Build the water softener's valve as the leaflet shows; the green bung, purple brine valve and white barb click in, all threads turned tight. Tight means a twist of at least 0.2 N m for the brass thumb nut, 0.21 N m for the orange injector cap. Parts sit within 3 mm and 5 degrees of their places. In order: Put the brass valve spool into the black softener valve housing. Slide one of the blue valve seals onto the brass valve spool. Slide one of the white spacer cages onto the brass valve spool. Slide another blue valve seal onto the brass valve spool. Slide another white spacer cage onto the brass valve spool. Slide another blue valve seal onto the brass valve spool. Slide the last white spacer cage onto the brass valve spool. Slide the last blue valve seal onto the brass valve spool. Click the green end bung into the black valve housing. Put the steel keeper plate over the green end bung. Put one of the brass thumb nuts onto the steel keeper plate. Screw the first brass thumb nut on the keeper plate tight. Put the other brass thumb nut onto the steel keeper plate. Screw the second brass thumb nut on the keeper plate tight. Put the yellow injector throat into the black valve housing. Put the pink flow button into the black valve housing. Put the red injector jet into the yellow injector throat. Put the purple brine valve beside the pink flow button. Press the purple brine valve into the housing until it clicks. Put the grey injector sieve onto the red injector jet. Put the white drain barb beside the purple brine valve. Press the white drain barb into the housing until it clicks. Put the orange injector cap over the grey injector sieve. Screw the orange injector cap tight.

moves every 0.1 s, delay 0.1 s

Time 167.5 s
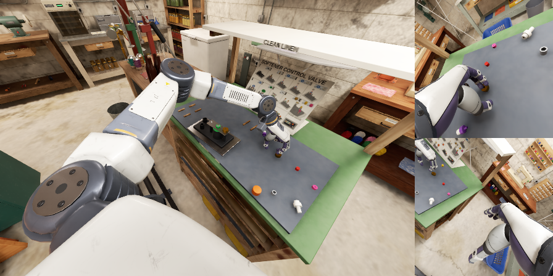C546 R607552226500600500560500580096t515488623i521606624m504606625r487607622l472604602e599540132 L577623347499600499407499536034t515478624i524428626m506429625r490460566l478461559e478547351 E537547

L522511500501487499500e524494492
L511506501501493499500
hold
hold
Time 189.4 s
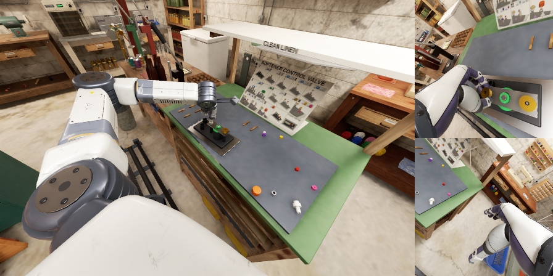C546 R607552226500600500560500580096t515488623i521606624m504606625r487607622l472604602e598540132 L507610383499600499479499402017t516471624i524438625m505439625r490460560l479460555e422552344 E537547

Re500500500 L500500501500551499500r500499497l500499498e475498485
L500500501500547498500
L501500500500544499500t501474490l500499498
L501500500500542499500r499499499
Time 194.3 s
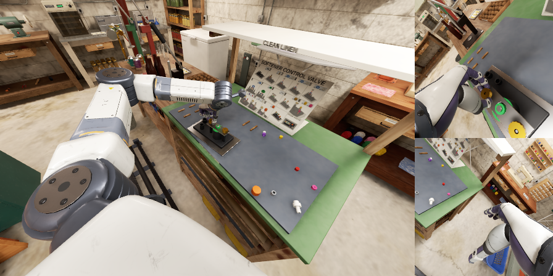C546 R607552226500600500560500580096t515488623i521606624m504606625r487607622l472604602e599540132 L506610383500600500532500405018t515472624i524439625m506439624r490460562l479460556e432551349 E537547

L500500500500562499500t501477492i498513495m500508496r500500497l500500498
L500500500501557499500t501476491i497514495m500509496l500499498
L500500500501550499500r500499497l500499498
Re500500500 L500500500500546499500t500476492l500499498e485498490
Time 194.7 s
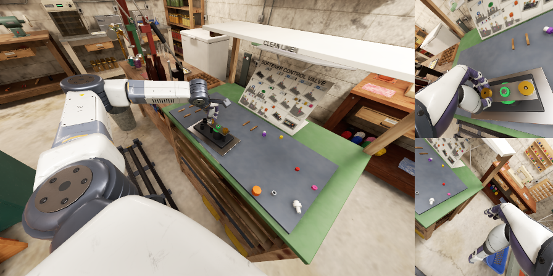C546 R607552226500600500560500580096t515488623i521606624m504606625r487607622l472604602e599540132 L507610383499600500452499412017t516471623i524439625m506439624r490460559l479459553e415553340 E537547

L500500500500544499500
L500500500500543499500t500477492r499499499l500499499
L500500500499542499500
L500500500499543499500
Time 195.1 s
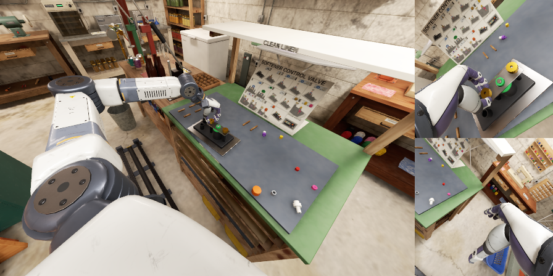C546 R607552226500600500560500580096t515488623i521606624m504606625r487607622l472604602e599540132 L507610383499600500411500455017t516471624i523438625m506439624r490459557l478458552e411552338 E537547

L500500500500544500500r500498499e518509510
L500500500500548500500
L500500500500555500500
L500500499500547499500t499479493i499513496m500508497
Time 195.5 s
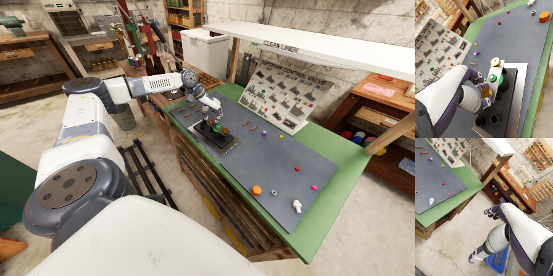C546 R607552226500600500560500580096t515488623i521606624m504606625r487607622l472604602e599540132 L507610383499600500401499513017t516471624i523438625m506439624r490457556l478458551e418555342 E537547

L500500499500528499500t500477492i498514495m500509496
hold
L500499500t501476491
Lt500483495i499510497m500506498
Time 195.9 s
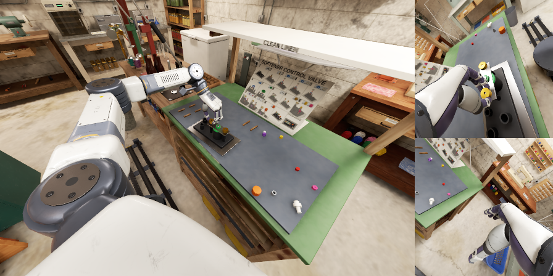C546 R607552226500600500560500580096t515488623i521606624m504606625r487607622l472604602e599540132 L507610382501600500416501554017t514471624i523439625m506439624r490457556l478458551e426557346 E537547

Lt500488497i499507498m500504499
L500500500500495500500t500496499i499502499m500502499
L500500500500488500500t500501500i499499500m500499500
L500500501500471501500t500503500i500497500m500497500
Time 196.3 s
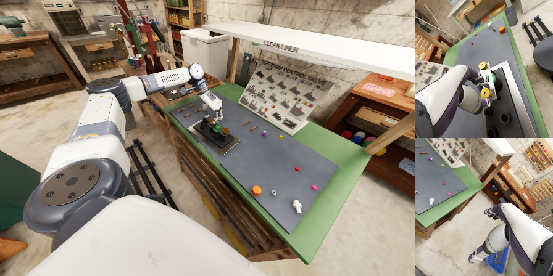C546 R607552226500600500560500580096t515488623i521606624m504606625r487607622l472604602e599540132 L507610382500600500415500553018t514472624i524439625m506438624r490457556l478458551e426557346 E537547

L500500501500455501500i500496500m500497500
L499500501501449500500i500498500
L499500500501452499500
L500500500501455499500i500498500m500499500r500502502l500502502
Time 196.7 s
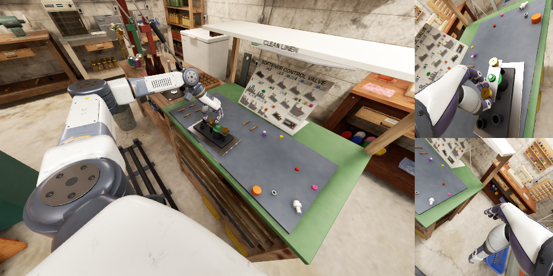C546 R607552226500600500560500580096t515488623i521606624m504606625r487607622l472604602e599540132 L507610383499600500400499504025t514475624i524435625m506435624r490457556l478458551e416556341 E537547

L501500500500457500500i500498500e488493493
L501500500500457500500r500501502
L500500500500457500500t501500500m500499501r500500503l501501504
L499501500500454500500i500499500m500498501r500501503
